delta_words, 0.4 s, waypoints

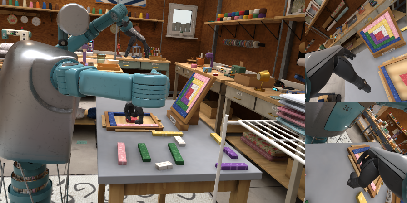R -51 353 1098, 1 100 2, -65 -1 76, 19, tips 17 23 107, 17 71 108, 6 44 74. L -71 99 1413, 0 100 0, -88 0 -48, 96, tips 15 12 123, 21 -106 124, 4 -106 125. Base. Camera 411, 2 23 97, 100 -8 0

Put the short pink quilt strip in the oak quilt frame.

R left 11 near 88 tipaway 3 ccw 26 tipright 3 open 1t500500500i499500500m500500500 B500500500
